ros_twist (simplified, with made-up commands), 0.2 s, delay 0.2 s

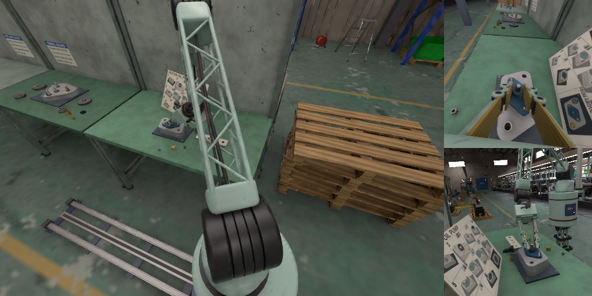R 711 -646 101, 75 -14 -64, -18 -98 0, 31. Base. Camera 11 135 859, 27 -64 -72, -92 -38 0

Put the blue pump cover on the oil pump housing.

twist: {linear: {x: 0.000, y: 0.000, z: -0.003}, angular: {x: 0.01, y: -0.01, z: 0.00}}
gripper: {position: 0.046}
cmd_vel: {linear: {x: 0.000, y: 0.000}, angular: {z: 0.00}}
